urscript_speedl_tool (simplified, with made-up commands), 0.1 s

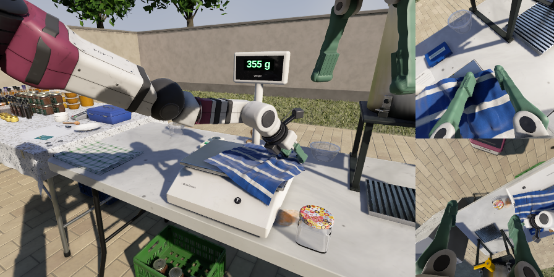R 177 29 280, 0 100 0, -25 0 97, 100. L 256 289 632, 62 68 39, 56 -4 -83, 40. Camera 415, -1 35 94, 100 2 0

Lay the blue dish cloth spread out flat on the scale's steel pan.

right: speedl(in_tool([0.000, 0.000, 0.000, 0.00, 0.00, 0.00]), a=5)
right: rq_move(0)
left: speedl(in_tool([0.003, -0.042, -0.001, 0.12, -0.05, -0.14]), a=5)
left: rq_move(153)
